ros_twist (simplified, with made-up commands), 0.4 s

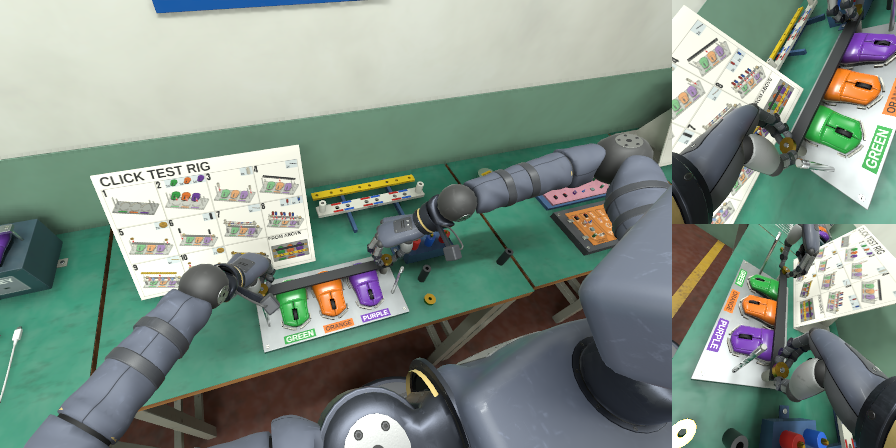R 412 16 74, 0 0 -100, 31 95 0, 17, tips 12 30 124, 25 62 125, 6 63 125, -10 40 58, -21 40 53. L 412 317 74, -1 0 -100, -81 58 0, 18, tips 19 -31 124, 24 -64 125, 6 -64 125, -10 -41 59, -22 -41 53. Base. Camera 64 280 742, 57 -21 -79, -29 -96 5

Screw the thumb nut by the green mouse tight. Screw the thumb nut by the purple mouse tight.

right_twist: {linear: {x: -0.002, y: 0.000, z: -0.002}, angular: {x: 0.00, y: 0.01, z: -0.69}}
right_gripper: {position: 0.002}
right_thumb: {thumb_x: 0.003, thumb_y: 0.002, thumb_z: -0.002}
right_index: {index_x: 0.000, index_y: 0.000, index_z: 0.000}
right_middle: {middle_x: 0.000, middle_y: 0.000, middle_z: 0.000}
right_ring: {ring_x: -0.002, ring_y: 0.002, ring_z: -0.001}
right_little: {little_x: 0.000, little_y: 0.000, little_z: 0.000}
left_twist: {linear: {x: 0.001, y: 0.000, z: -0.003}, angular: {x: 0.00, y: 0.00, z: -0.65}}
left_gripper: {position: 0.003}
left_thumb: {thumb_x: 0.000, thumb_y: -0.013, thumb_z: -0.008}
left_index: {index_x: -0.001, index_y: 0.009, index_z: -0.003}
left_middle: {middle_x: 0.000, middle_y: 0.006, middle_z: -0.003}
left_ring: {ring_x: 0.000, ring_y: 0.000, ring_z: -0.002}
left_little: {little_x: -0.001, little_y: -0.003, little_z: -0.007}
cmd_vel: {linear: {x: 0.000, y: 0.000}, angular: {z: 0.000}}
